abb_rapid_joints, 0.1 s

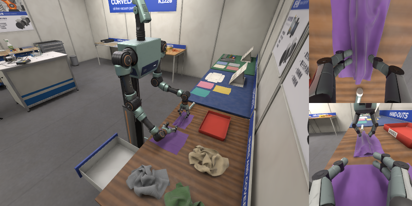R joints 3 -1 47 76 -77 -39, 342 -3 854, 1 95 -31, 100 -1 0, 59, tips 0 -39 146, 12 37 147, -12 38 147. L joints -7 -6 90 -6 -82 0, 372 201 847, 0 0 -100, -100 -1 0, 37, tips 0 27 145, 12 -27 146, -12 -27 146. Torso joints 923. Base. Camera 721 -871 1716, -45 70 -55, 85 53 -2
T_ROB_R: MoveAbsJ [3.0,-1.2,46.7,75.6,-77.2,-38.5], vmax, fine, tool0;
T_ROB_R: g_MoveTo 59.4;
T_ROB_R: Set_thumb [0.0,-39.0,145.6];
T_ROB_R: Set_index [11.5,37.4,146.6];
T_ROB_R: Set_middle [-11.5,37.6,146.7];
T_ROB_L: MoveAbsJ [-7.1,-6.2,89.7,-6.5,-82.4,0.4], vmax, fine, tool0;
T_ROB_L: g_MoveTo 36.9;
T_ROB_L: Set_thumb [0.0,27.0,145.0];
T_ROB_L: Set_index [11.5,-26.8,146.3];
T_ROB_L: Set_middle [-11.5,-27.2,146.3];
Set_torso [922.6];
Set_base [0.0,0.0,0.0];

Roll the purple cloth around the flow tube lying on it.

T_ROB_R: g_MoveTo 60.0;
T_ROB_R: Set_thumb [0.0,-38.7,145.5];
T_ROB_R: Set_index [11.5,37.6,146.6];
T_ROB_R: Set_middle [-11.5,38.0,146.8];
T_ROB_L: MoveAbsJ [-7.1,-6.2,88.7,-6.5,-81.4,2.0], vmax, fine, tool0;
T_ROB_L: g_MoveTo 39.0;
T_ROB_L: Set_thumb [0.0,28.5,145.4];
T_ROB_L: Set_index [11.5,-27.4,146.7];
T_ROB_L: Set_middle [-11.5,-28.0,146.3];
Set_base [0.2,-0.1,0.0];
